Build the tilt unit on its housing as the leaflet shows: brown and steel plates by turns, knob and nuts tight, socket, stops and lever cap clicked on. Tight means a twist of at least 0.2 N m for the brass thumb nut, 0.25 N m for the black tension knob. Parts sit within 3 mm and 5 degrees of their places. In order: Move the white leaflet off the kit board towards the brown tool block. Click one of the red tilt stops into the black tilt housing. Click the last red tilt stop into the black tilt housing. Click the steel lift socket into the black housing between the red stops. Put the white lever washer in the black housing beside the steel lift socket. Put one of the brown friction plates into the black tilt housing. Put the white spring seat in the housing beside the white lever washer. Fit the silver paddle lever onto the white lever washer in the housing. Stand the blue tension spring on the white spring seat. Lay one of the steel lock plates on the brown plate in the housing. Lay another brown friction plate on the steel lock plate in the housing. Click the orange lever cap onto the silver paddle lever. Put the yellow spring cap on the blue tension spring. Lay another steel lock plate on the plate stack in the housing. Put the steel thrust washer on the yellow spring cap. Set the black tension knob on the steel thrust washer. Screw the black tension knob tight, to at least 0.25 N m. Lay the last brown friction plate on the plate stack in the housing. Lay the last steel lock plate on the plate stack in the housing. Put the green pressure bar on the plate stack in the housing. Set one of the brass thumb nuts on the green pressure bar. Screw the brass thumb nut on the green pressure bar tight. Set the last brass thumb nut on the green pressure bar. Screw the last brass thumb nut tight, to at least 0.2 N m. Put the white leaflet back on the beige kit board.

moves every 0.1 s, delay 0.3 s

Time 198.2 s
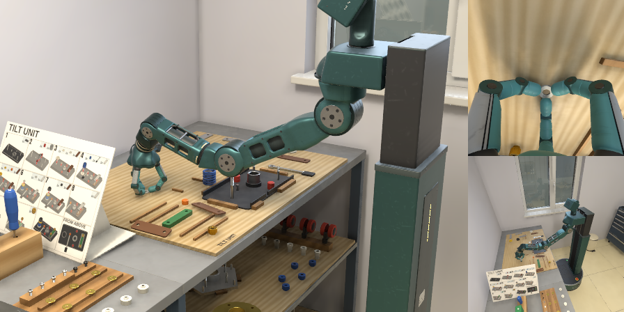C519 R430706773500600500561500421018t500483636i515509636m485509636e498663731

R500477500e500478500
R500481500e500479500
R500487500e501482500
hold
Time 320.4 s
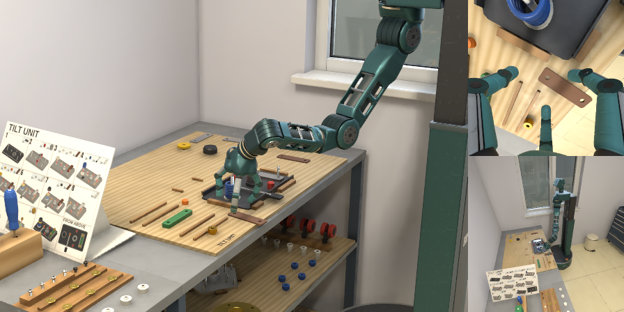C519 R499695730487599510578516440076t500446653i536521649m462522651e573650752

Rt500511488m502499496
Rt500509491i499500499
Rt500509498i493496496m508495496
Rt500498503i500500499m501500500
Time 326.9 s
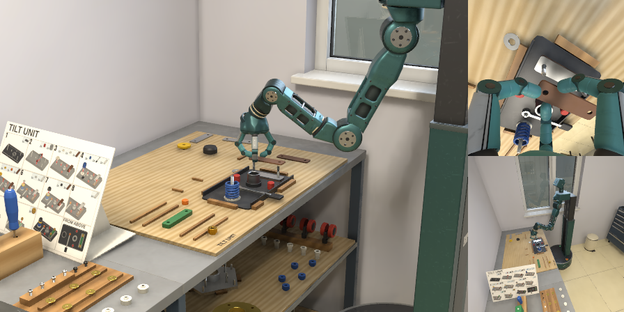C519 R515690803502600498585497448031t500483632i524514636m476514637e586665789

R499507510
R500506506
R500506502
R500505500
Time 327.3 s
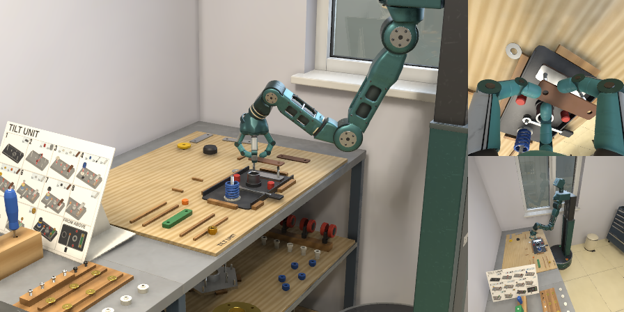C519 R515693808501600500585499448031t500483632i524514636m476514637e587665790

R500505499
hold
hold
hold
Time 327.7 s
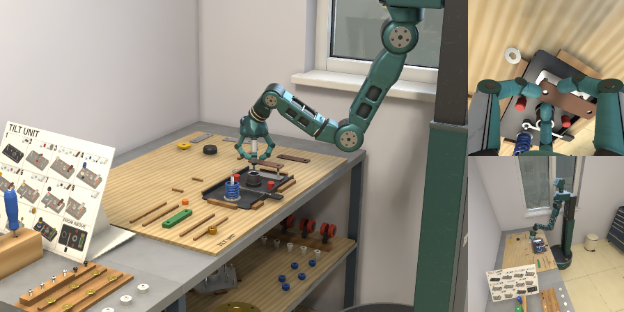C519 R515695809501600500585499448031t500483632i524514636m476514637e588666791

R500506500
R500513500
R501515500500500501500
R501514500500500502500
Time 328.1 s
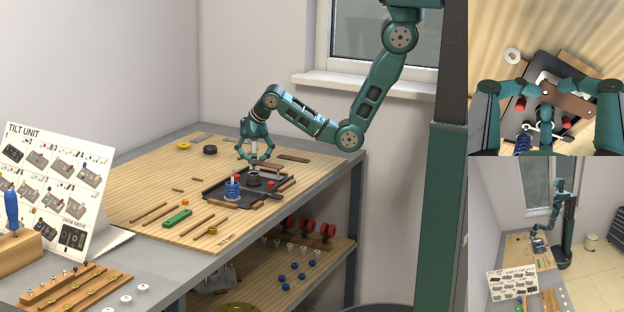C519 R515696809501600500585499448031t500483632i524514636m476514637e588666790

R500511500500500505500
R500508500500500508500
R500504501
hold
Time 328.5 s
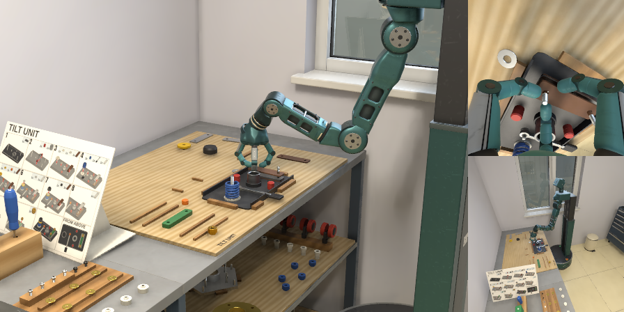C519 R515702808496600500585503448031t500483632i524514636m476514637e592667790

R500500500500500501500
hold
hold
Ri487492492
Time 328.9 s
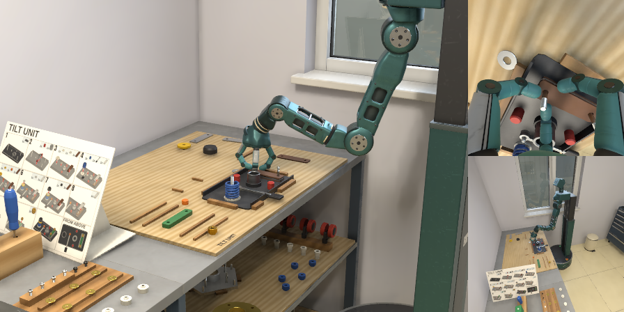C519 R515703809492600500585507448031t500483632i524514636m476514637e596668790

Rt500497502i490494494m510494494
Rt500491504i497498498m503498498
Rt500488505i502501500m498501500
Rt500490503i503501500m497502500
Rt500495501
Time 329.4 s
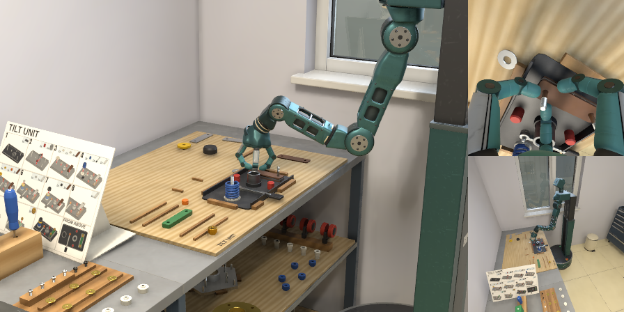C519 R515703809492600500585507448034t500479634i524514637m476514637e596668790

hold
hold
hold
hold
R500489500
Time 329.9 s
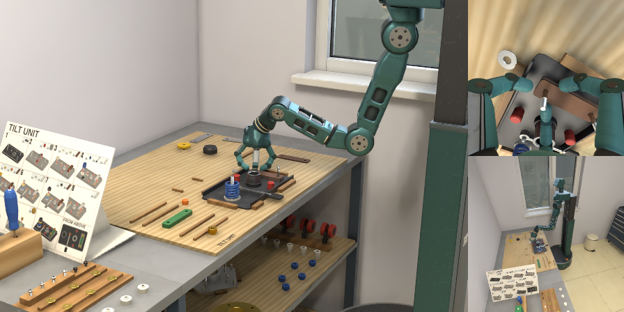C519 R515703809492600500585507448044t500470636i526515637m473515637e596668790

R500477500
R499470500
R500470500
R500471500
R500474500
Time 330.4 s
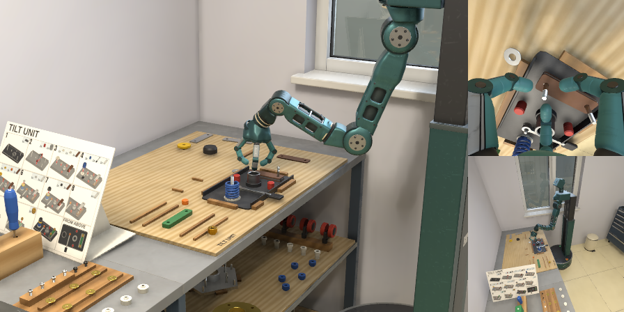C519 R515695809492600500585507448044t500470636i526515637m473515637e593667790

R500484500
R500494500
hold
hold
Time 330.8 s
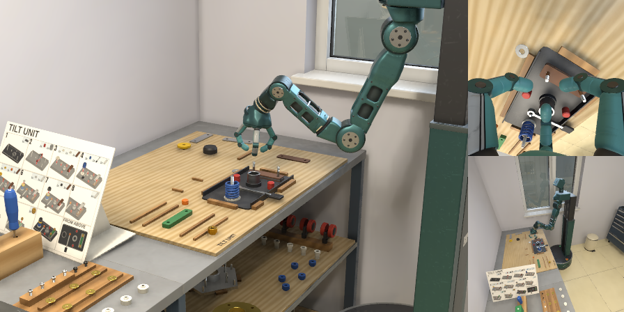C519 R515685808492600500585507448044t500470636i526515637m473515637e588666791

Rt500498502i502501502m499501502
Rt500487510i511507510m489506510
Rt500473516i528516517m472516517
Rt500455513i537521513m463521513
Ri532519505m467519505
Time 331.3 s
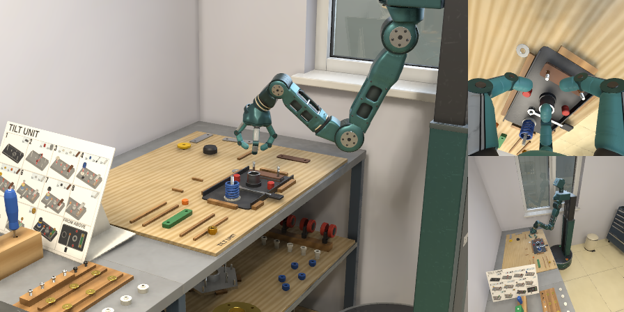C519 R515685808492600500585507448052t500465641i530517641m470517641e588666791

Rt500476499i520511499m480511499
hold
hold
hold
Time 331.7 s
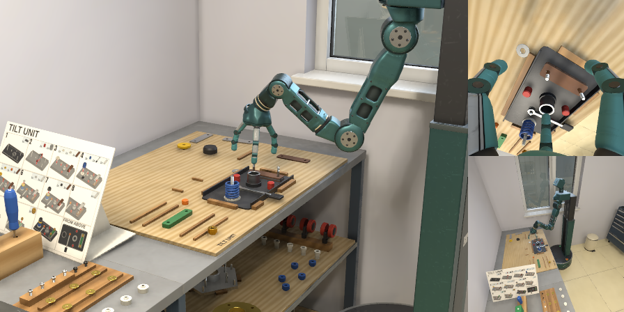C519 R515685808492600500585507448148t500418653i571541653m428541653e588666791

hold
R491489495500498499500t500511500i496497500m504497500
R480480489500495499500t500513500i491495500m509495500
R467478480500492499500t500511499i491495499m509495499
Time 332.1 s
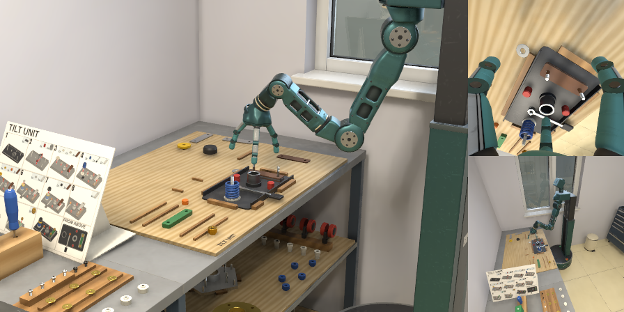C519 R515685808493600500585506448148t500416653i572542653m428542653e588666791

R460484472500489499500t500506499i491495499m508495499
R457487467500488499500t500505500i491495500m509495500
R458490465500488499500t500504500i489494500m510494500
R459492463501488499500t500505500i489494500m510494500
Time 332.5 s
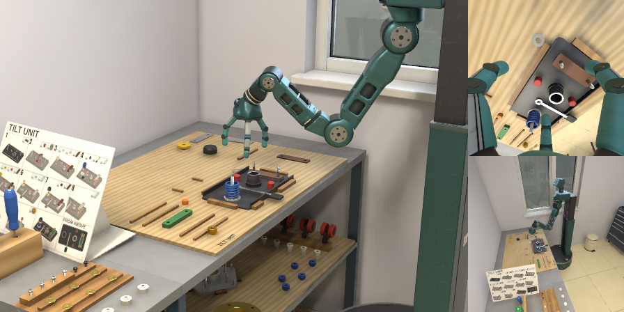C519 R503677801494600499590505457125t500430652i562536652m438536653e575659789

R461494461501488499500t500506500i490494500m510494500
R463495458500489499500t500507500i490494500m510494500
R465496457500489499500t500508500i490494500m510494500
R466496455500489500500t500509500i490494500m510494500
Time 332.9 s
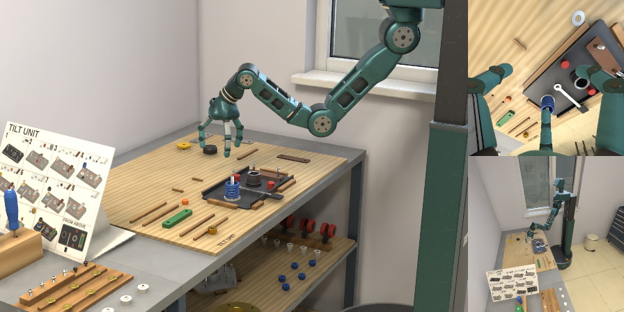C519 R486674785497600500597503474101t500437652i549528652m450529653e562649783

R469497455500489500500t500509500i490494500m510494500
R473497456500490500500t500508500i490494500m511494500
R476497459500491500500t500511500i490494500m511494500
R480497464500492500500t500512500i489494500m511494500
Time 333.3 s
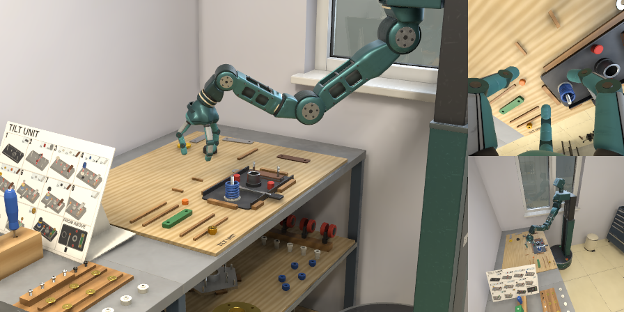C519 R470672764500600500600500492072t500449652i535520653m464521653e551636775

R485497471500494500500t500512500i494497500m505497500
R492498483500497501500t500512500i495497500m505497500
Rt500512500i497498500m504498500
Rt500502499i495497498m506497498
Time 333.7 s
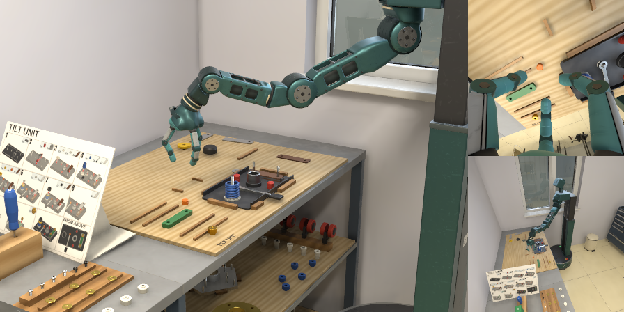C519 R463671751501600501600499502048t500462652i525515653m474515653e544621767

Rt500510496i484491493m517490493
Rt500504500i500500501m500500501
Rt500506499i495497498m505497498
R500502500t500496502i507504503m492505503
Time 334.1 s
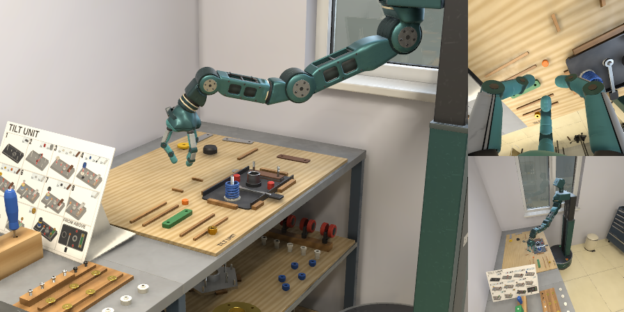C519 R462671750500600501600500502022t500475650i515508649m486508649e544620766

R500508500t500498502e499507500
R500517500e499515500
R500524500e500521500
R499524500t500501500e500521500
